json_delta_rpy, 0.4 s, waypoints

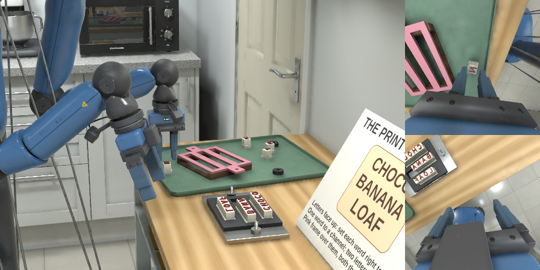R 405 -158 149, 34 6 -94, 17 -99 0, 94. L 280 264 53, 1 0 -100, -88 -48 -1, 28. Base. Camera 866 -1338 661, -28 91 -31, 96 29 0

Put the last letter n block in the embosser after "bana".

{"right": {"position": {"x": -0.2, "y": -0.1, "z": 0.1}}, "left": {"position": {"x": 0.7, "y": 0.0, "z": -21.0}, "rotation": {"roll": 0.0, "pitch": 0.5, "yaw": -0.5}}, "base": {"forward": -0.1, "left": 0.0, "turn_left": 0.0}}
